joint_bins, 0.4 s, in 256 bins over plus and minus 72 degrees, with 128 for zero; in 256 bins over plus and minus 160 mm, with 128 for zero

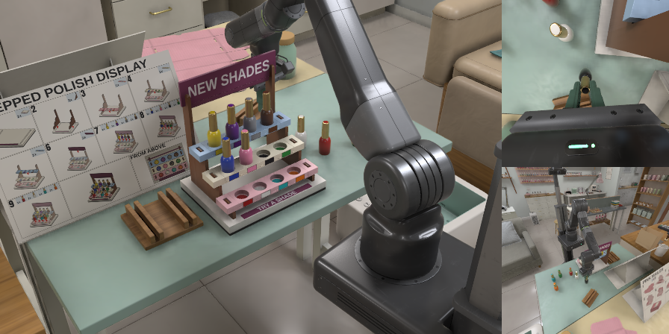R joints 12 54 67 0 59 -15, 639 -189 105, 0 0 -100, -6 100 0, 17. Torso joints 539. Base. Camera -408 765 921, 62 -53 -58, -67 -74 -3

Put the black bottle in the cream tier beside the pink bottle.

128 115 125 128 143 131 30 128 128 128 128
